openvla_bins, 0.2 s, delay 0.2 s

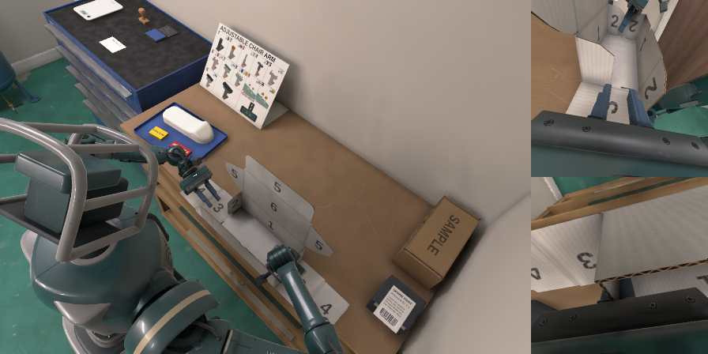R 80 290 1049, 19 36 91, -72 -58 38, 2. L -184 84 1158, 65 76 -5, -69 56 -45, 27. Base. Camera 1845, 5 -59 -80

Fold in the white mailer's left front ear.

128 128 128 128 128 128 0 102 144 114 128 129 127 64 128 128 128
